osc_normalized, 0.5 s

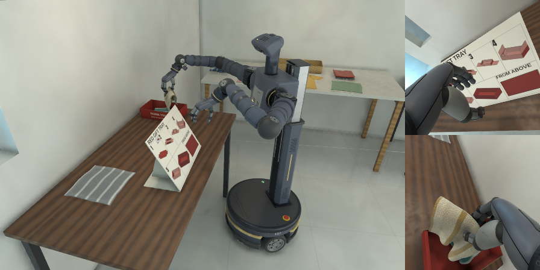R 577 -424 999, -1 0 -100, 95 30 -1, 12, tips 19 35 123, 20 62 125, 4 62 125, -13 58 122, -28 60 109. L 479 156 1054, 10 -2 -99, -97 23 -10, 52, tips 15 -13 124, 21 -80 125, 4 -80 126, -13 -81 122, -27 -83 110. Base. Camera 753 1405 1703, -19 -85 -50, -97 22 -1

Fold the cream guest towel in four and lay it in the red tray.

[-0.108, 0.003, 0.041, -0.048, 0.404, -0.357, 1.00, 0.000, 0.000, 0.000, 0.000, 0.000, 0.000, 0.000, 0.000, 0.000, 0.000, 0.000, 0.000, 0.000, 0.000, 0.000, 0.000, 0.000, 0.000, 0.000, 0.000, 0.000, -0.09, 0.000, 0.000, 0.000, 0.000, 0.000, 0.000, 0.000, 0.000, 0.000, 0.000, 0.000, 0.000, 0.000, 0.000, 0.000, 0.000, 0.000, 0.000]
